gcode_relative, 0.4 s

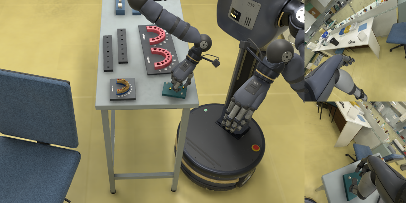R 368 -58 43, 0 0 -100, 100 -8 0, 8, tips 17 30 106, 18 64 108, 6 43 74, -10 40 66, -22 39 60. L 534 298 334, 0 0 -100, -100 0 0, 96, tips 15 12 123, 21 -106 124, 4 -106 125, -13 -107 122, -28 -104 102. Base. Camera 1223 611 1178, -47 -46 -75, -73 69 3

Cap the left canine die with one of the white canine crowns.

T1 G91 G1 X0.0 Y0.3 Z-14.5 A0.0 B0.0 C-9.5 S8.3
